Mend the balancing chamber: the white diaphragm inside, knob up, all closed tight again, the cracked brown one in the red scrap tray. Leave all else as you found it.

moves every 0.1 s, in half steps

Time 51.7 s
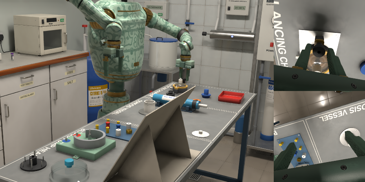C516 R474601690500600500553500585110e418505712 L580637821500600499576500435035e583574893

L500498500500602500500
L500498500500614500500
L500500500500616500500
L499500502500616500500
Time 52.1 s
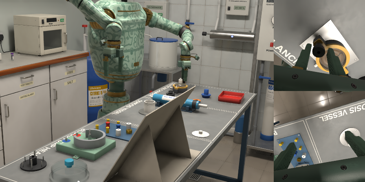C516 R474601690500600500553500585110e418505712 L580637821500600500515500401035e585568892

L499498502498616501500
L500498500498614501500
L500498500500614500500e512468489
L500500500500616500500
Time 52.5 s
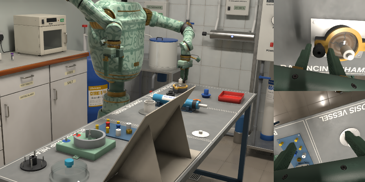C516 R474601690500600500553500585110e418505712 L580637821500600500437500422035e587562890

L500500500498616499500
L499498502498614501500
L498498501500614500500
L500498500500616500500
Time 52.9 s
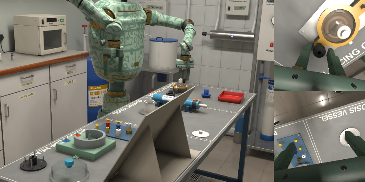C516 R474601690500600500553500585110e418505712 L580637821500600500400500494035e589557888

L500500500500616500500
L500500500499614502500
L499500502499614502500
L499498502498616501500
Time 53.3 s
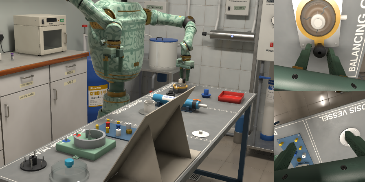C516 R474601690500600500553500585110e418505712 L580637821500600500429500570035e590552886

L498498499498616499500e504468485
L498498499498616499500
L500498500500590500500
L499500502500546500500
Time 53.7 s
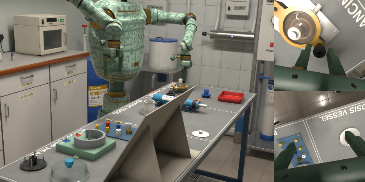C516 R474601690500600500553500585110e418505712 L580637821500600500502500600035e591546883

hold
hold
L500498500
hold
hold
L500498500
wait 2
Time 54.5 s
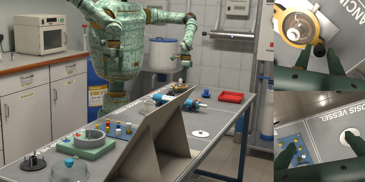C516 R474601690500600500553500585110e418505712 L580637821500600499504501600035e591545883

hold
L500500500500500500476
hold
hold
hold
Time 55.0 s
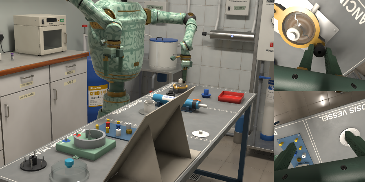C516 R474601690500600500553500585110e418505712 L580637821500600500504500600025e591545883

L500500500500476500500
L498500499500432500500
L498500499502398501500
L498498499502386501500
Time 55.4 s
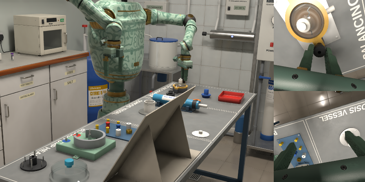C516 R474601690500600500553500585110e418505712 L580637821500600500454500589025e591548884

L498498499502384501500
L499498498502384501500
L499498498502384501500
L499498498500384500500
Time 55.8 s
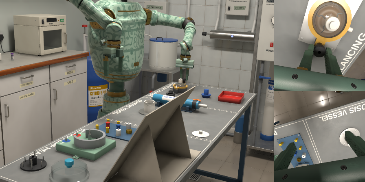C516 R474600690500600500553500585110e418505712 L580637821500600500403500525025e590554887

L501498498500384500500
L501498498500386500500
L501498498500386500500
L501498498500384500500e494520507
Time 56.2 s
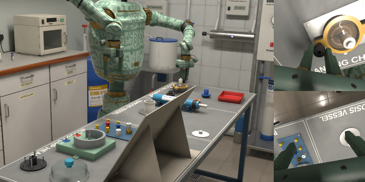C516 R474601690500600500553500585110e418505712 L580637821500600500416500445025e588560890

L501498498500384500500
L501498498500384500500
L501498498502384501500
L501498498502384501500
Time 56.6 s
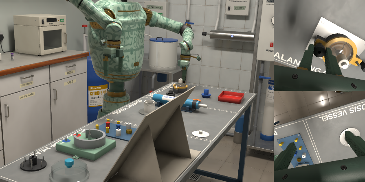C516 R474601690500600500553500585110e418505712 L580637821500600500485500401025e586565891

L501498498500386500500
L501500498501386498500
L501500498500384500500
L501500498500384500500
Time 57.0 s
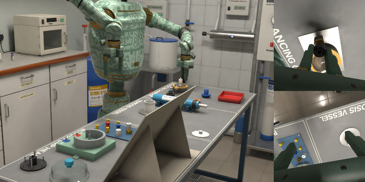C516 R474601690500600500553500585110e418505712 L580637821499600500563501423025e584571892

L501498498501410498500
L500494500501454498500
hold
L500496500
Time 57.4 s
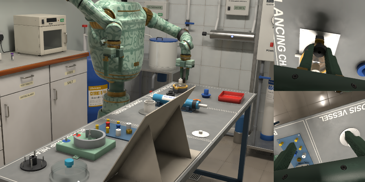C516 R474601690500600500553500585110e418505712 L580636821500600500584500446025e583574893

hold
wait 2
L500484500
L502470501498504499500
L515468506498524499500
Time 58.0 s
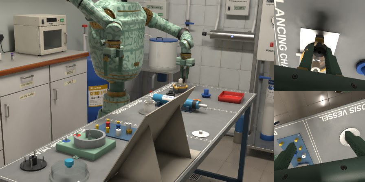C516 R474601690500600500553500585110e418505712 L580633821500600500583500445025e583572893

L533476516500548500500
L560488530500572500500
L582496541500590500500
L585512544500602500500
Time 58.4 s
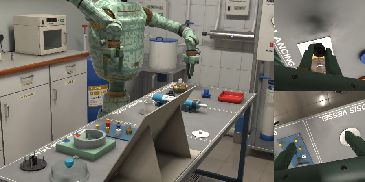C516 R474601690500600500553500585110e418505712 L589630825500600500556500417025e585565898

L574528538500606500500
L555550526498604499500
L535564516498598499500
L516562509498580499500
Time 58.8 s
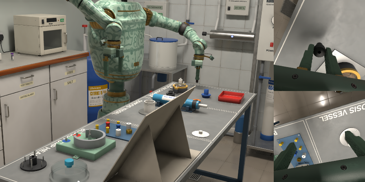C516 R474601690500600500553500585110e418505712 L604640833499600500477500403025e585564899

L505550504501556498500
L499534502501530498500
L499522502
L499512502
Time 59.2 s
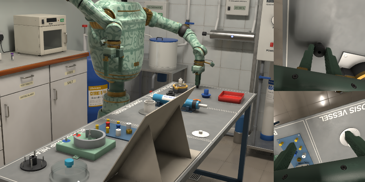C516 R474601690500600500553500585110e418505712 L605648833500600500452500412025e584566898

hold
L498500499
hold
L498500499500500500519
hold
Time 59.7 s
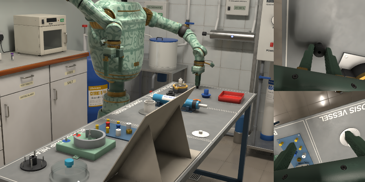C516 R474601690500600500553500585110e418505712 L605648833500600500452500412025e584566898

hold
L500500500
hold
hold
L500480500
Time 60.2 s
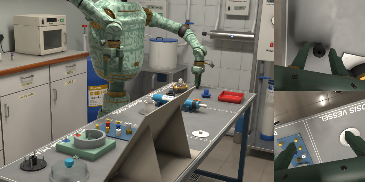C516 R474601690500600500553500585110e418505712 L605648833500600500452500412044e584567898

L500458500
L495430496
L484412489e510454509
L466416473
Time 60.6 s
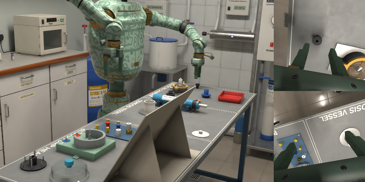C516 R474601690500600500553500585110e418505712 L603635832500600500452500412044e585560900

L446438457
L424466440
L412488431
L407498427
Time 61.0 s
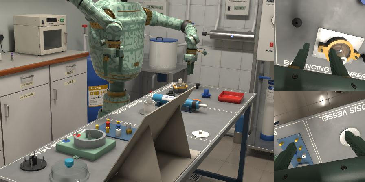C516 R474601690500600500553500585110e418505712 L587627819501600500452500412044e588559892

L410502430
L427512443
L449522462499500502500
L474532482
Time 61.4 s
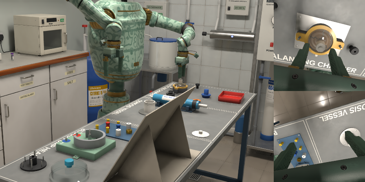C516 R474601690500600500553500585110e418505712 L574629808500600500452500412044e588563878

L492536493
L500534500
L500526500
L499514502
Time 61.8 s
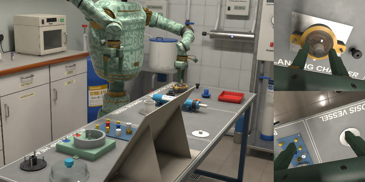C516 R474601690500600500553500585110e418505712 L573637808500600500452500412044e587567877

L499504502
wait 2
L500500500
L499500502500500500470
hold
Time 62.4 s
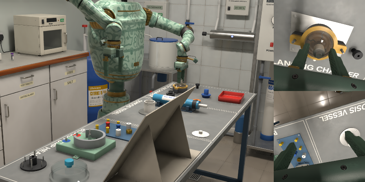C516 R474601690500600500553500585110e418505712 L573637808500600500452500412044e587568877

L499500502
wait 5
L499502502
hold
hold
L499492502
L499480502
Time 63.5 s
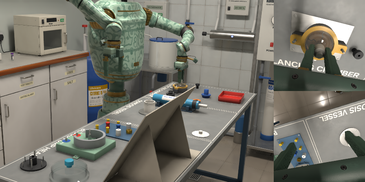C516 R474601690500600500553500585110e418505712 L573637808500600500452500412022e587567878

L500462500
L502454501
L520460502
L546472501
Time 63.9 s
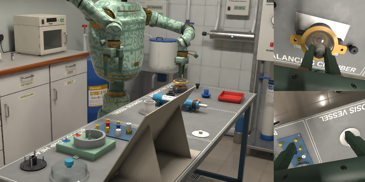C516 R474601690500600500553500585110e418505712 L574629808500600500452500412022e588563879

L579484502
L603494503
L615504506
L609514505
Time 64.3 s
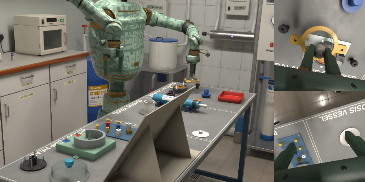C516 R474601690500600500553500585110e418505712 L594627809499600500452499412022e589560880

L586544504
L560570503
L532574503
L512562501
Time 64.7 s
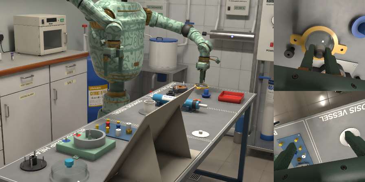C516 R474601690500600500553500585110e418505712 L608639810499600500452500412022e588564877

L500544500
L498526499
hold
hold
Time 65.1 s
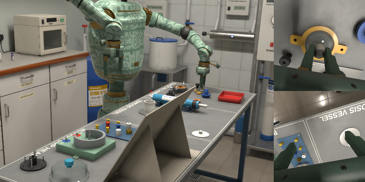C516 R474601690500600500553500585110e418505712 L608645810499600500452500412022e587568875

hold
L500500500
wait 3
L500500500500500500521
hold
hold
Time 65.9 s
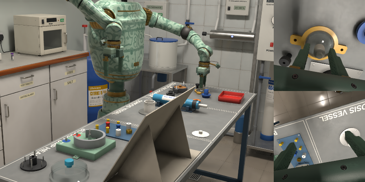C516 R474601690500600500553500585110e418505712 L608645810499600500452500412043e587568875

hold
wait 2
L499492502
L498484501501500498500
L498470499
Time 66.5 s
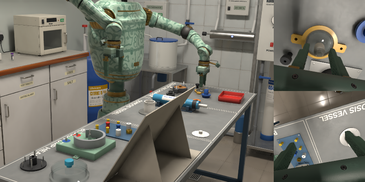C516 R474601690500600500553500585110e418505712 L608643810500600500452500412043e587567876

L496460501500500500488
L479460500
L454466499
L420480497
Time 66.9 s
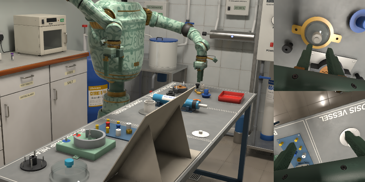C516 R474601690500600500553500585110e418505712 L601635809500600500452500412031e588563878

L392492498
L378502496
L384508497
L411526497
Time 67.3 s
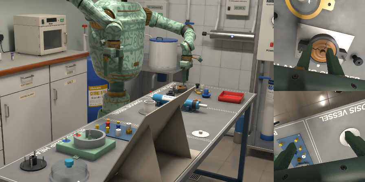C516 R474601690500600500553500585110e418505712 L578636808501600500452500412031e588565879

L442544498
L471550500
L490542499
L499524502
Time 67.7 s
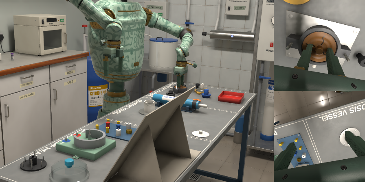C516 R474601690500600500553500585110e418505712 L572646808500600500452500412031e585572877

hold
L500502500
L500502500
hold
L502500501
L502498501500500500478
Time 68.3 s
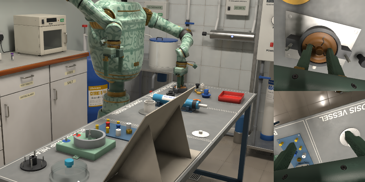C516 R474601690500600500553500585110e418505712 L573646808500600500452500412026e585572877

hold
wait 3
L500500500500500500490
hold
hold
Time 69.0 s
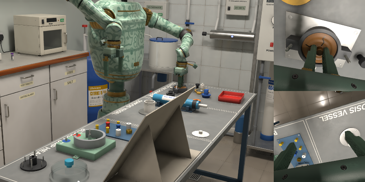C516 R474601690500600500553500585110e418505712 L573646808500600500452500412014e585572877

L500490500
L500478500
L500460500
L500444500
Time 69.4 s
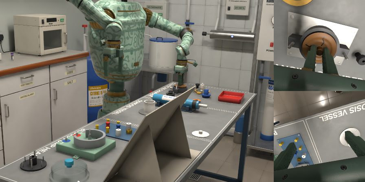C516 R474601690500600500553500585110e418505712 L573642808500600500452500412014e586570877

L499428502
L499418502
L500432500
L500456500
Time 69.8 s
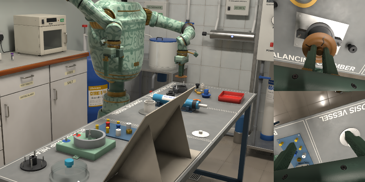C516 R474601690500600500553500585110e418505712 L573627808500600500452500412014e589562878

L500478500
hold
hold
hold
B501499496
